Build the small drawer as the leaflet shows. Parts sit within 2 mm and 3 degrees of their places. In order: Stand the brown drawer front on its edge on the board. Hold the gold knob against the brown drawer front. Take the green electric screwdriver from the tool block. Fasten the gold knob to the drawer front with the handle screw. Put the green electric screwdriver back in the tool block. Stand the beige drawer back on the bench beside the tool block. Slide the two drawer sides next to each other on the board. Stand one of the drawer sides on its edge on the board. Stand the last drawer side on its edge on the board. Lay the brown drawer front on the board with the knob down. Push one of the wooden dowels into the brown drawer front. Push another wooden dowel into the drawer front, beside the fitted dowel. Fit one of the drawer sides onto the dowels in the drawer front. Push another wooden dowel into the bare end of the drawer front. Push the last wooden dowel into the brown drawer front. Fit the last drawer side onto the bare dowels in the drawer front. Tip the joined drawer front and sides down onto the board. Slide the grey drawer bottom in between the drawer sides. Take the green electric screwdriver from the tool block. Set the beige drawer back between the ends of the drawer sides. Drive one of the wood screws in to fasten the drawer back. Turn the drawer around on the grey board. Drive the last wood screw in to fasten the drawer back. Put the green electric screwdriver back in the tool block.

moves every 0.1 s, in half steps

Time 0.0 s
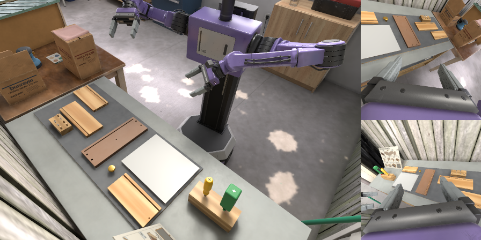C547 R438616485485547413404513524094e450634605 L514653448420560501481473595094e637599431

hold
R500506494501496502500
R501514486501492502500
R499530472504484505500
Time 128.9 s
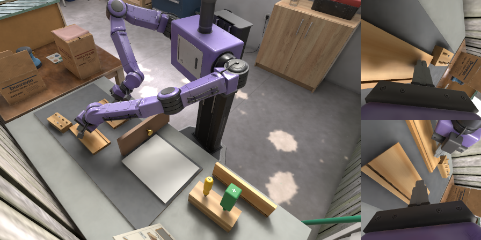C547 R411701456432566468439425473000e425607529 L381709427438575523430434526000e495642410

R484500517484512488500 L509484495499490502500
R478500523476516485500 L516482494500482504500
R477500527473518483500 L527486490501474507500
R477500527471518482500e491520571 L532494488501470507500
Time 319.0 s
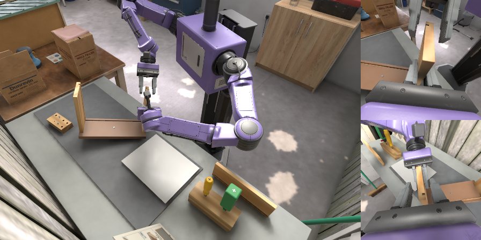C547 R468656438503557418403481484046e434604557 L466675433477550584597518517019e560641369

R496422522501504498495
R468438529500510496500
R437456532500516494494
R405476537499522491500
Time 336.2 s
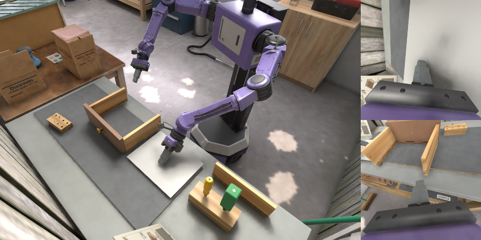C547 R440695505473557422406500533000e485625616 L485710382452570447547571552000e586638428

R500500500 L535510537
L526510527
L517510517
hold
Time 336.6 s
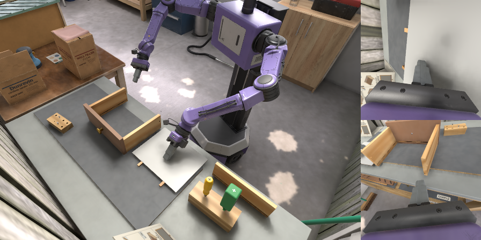C547 R440695505473557422406500533000e485625616 L490711387452570447547572552000e591636426

hold
hold
L506502502
L506494502
L504480501
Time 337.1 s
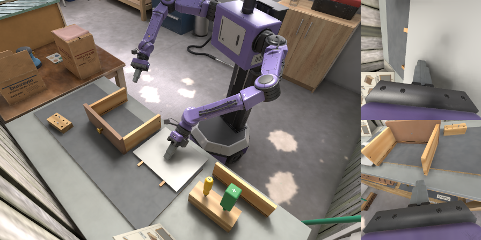C547 R440695505473557422406500533000e485625616 L490710387452571448547571552000e592636426

L502468501
L500464500
L500474500
L500484500
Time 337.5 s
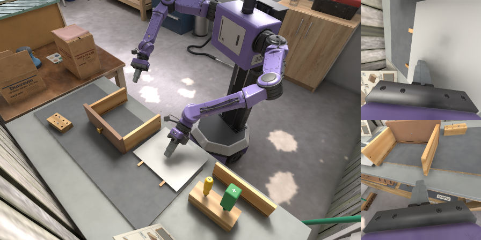C547 R440695505473557422406500533000e485625616 L491705387453571448547571553000e593633425

hold
hold
L500500500
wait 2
L504496506505498504500
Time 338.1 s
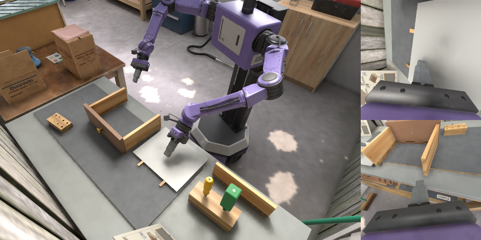C547 R440695505473557422406500533000e485625616 L491704387453571448548570553000e594633425

L512492513508494507500
L520484525517490513500
L529478537521488517500
L534472541526486521500
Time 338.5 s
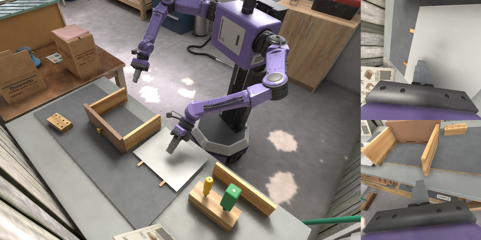C547 R440695505473557422406500533000e485625616 L493702390451572451541569559000e599632423

L537472544530484522500
L538470547532484523500
L538470547532484523500
L538470547529484524500
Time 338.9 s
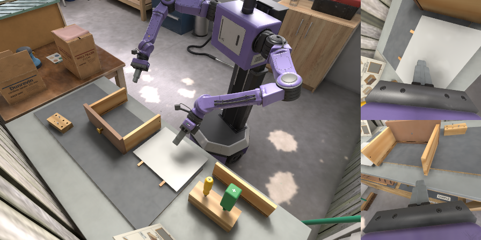C547 R440695505473557422406500533000e485625616 L500697399445573459525561575000e611631421

L538470547529484524500
L538470547532484523500
L538470547532484523500
L538470547532484523500
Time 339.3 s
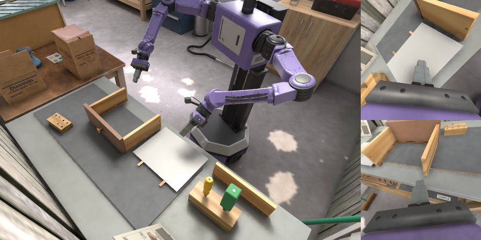C547 R440695505473557422406500533000e485625616 L508691408437571468506546589000e623631422

L538470547529484524500
L536468546529484524500
L536470546530484522500
L536468546532484523500
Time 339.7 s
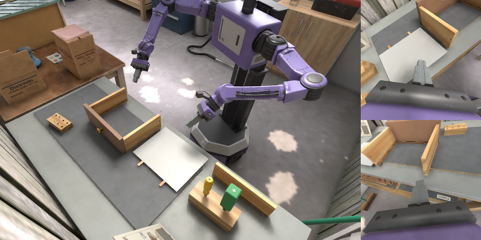C547 R440695505473557422406500533000e485625616 L514686416431567473493531595000e635631424

L537468544532484523500
L537470544530484522500
L534472541526486521500
L526478532521490517500
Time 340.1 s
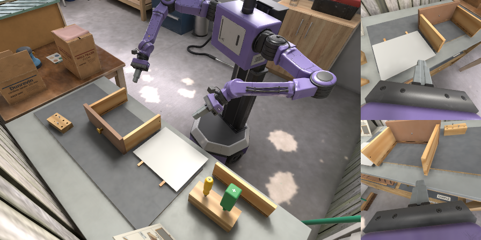C547 R440695505473557422406500533000e485625616 L521679425423560478478508597000e646631427

L517484522515492512500
L508492512509496505500
hold
hold
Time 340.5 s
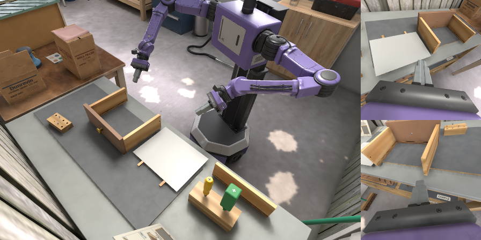C547 R440695505473557422406500533000e485625616 L524677428421557480475499597000e649631429

hold
B500500499
B497500492
B492500477
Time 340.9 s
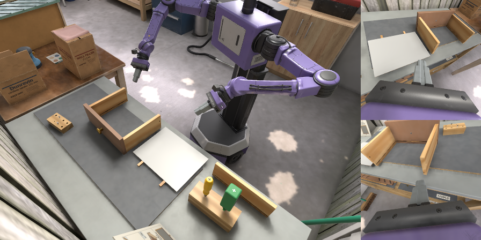C547 R440695506473557423406500533000e486625617 L523677428421558481476499597000e649631429

R500500504 B487500460
L501496504 B483501446
R500498506 B479501437
L499498504 B477501432
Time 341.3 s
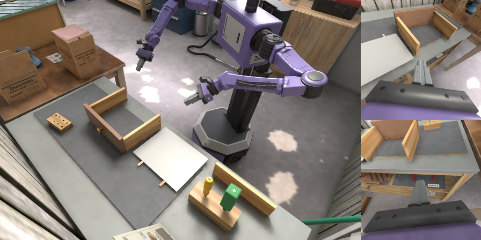C547 R441695539460557429413500549000e502625636 L509677447418558494493499600000e636631426

R502498502 B477501431
R502498500500502500500 B478501432
B480501439
B484501450
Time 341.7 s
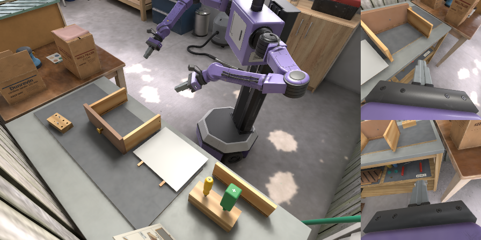C547 R448695570448557437423500564000e528624658 L500677469419558509510500599000e618631426

B488501464
R498500496 L500502496 B494500481
R498502494
L500502494
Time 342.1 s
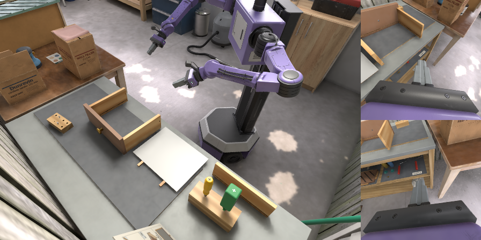C547 R452695582443557441428500569000e538624664 L497677477419557514517500599000e612631427

R498502496
hold
hold
hold
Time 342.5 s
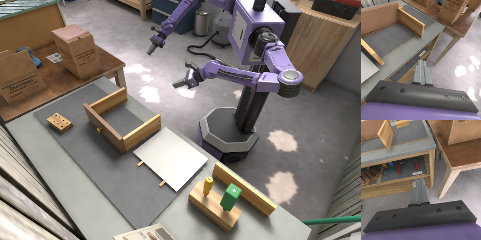C547 R452695582443557441428500569000e538624664 L497677477419558514517499599000e612631427

hold
L500504498494500500500
L500510498488500503500
L502518500478500503500
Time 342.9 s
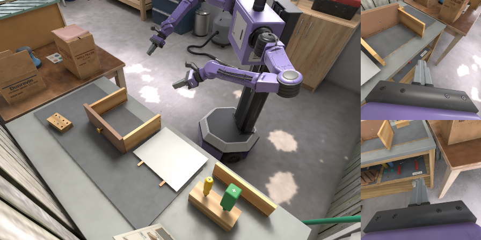C547 R452695581443557441428500569000e538624664 L497678476419558512517503599000e612631427

L502526498470502506500
L502530496462502506500
L500532496460502506510
L500532496458500506506
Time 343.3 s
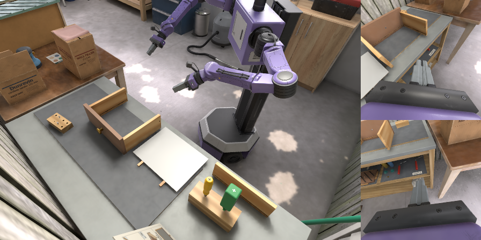C547 R452695582443557441428500569000e538624664 L497683476417556501518524595003e608631427

L502532496458500506504
L502532496458502506500
L502530496458502506504
L502530496458502506500
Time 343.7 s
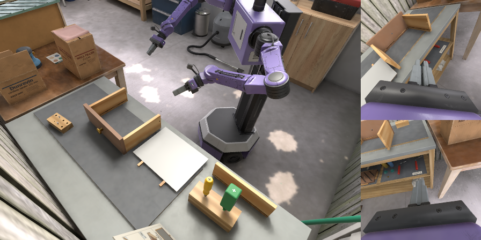C547 R452695582443557441428500569000e538624664 L497689475415551487517549585007e601633427

L502530498458500508500
L500530498460500508500
L500530498460502506504
L500528498458502506500
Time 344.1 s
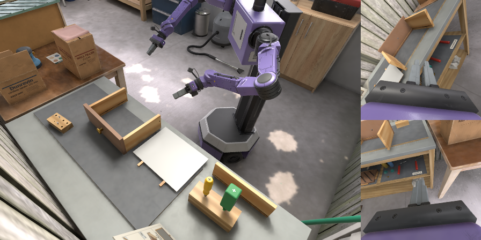C547 R452695582443557441428500569000e538624664 L497695474412541475515573567011e593635429

L502530496458502506500
L502528498458502506500
L502530498458500506500e459530518
L502530500458500506500
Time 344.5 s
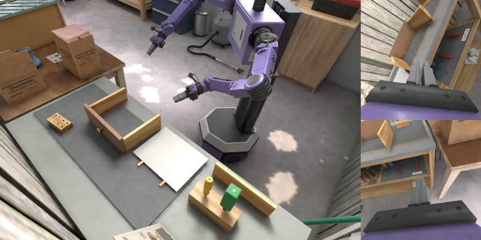C547 R452695582443557441428500569000e538624664 L497701474411529466512588545011e585639431

L502530500460502506500
L502528500460502506500
L502528500458502508500
L502526502460502508500
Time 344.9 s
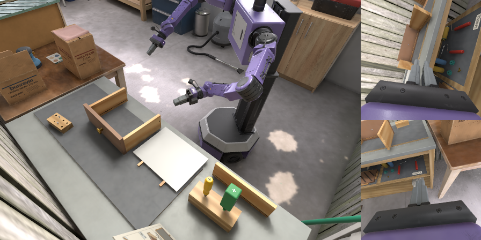C547 R452695582443557441428500569000e538624664 L498705474409517461508597524011e578645435

L502524502462502506500
L502518500472500504500
L502514500480500503500
L500508500490500503500
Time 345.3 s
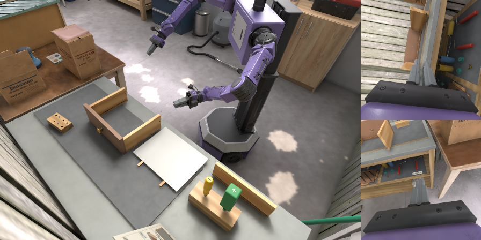C547 R452695582443557441428500569000e538624664 L498709474409506460505600503011e573649439

L500504500
hold
hold
B500500501
B503500509
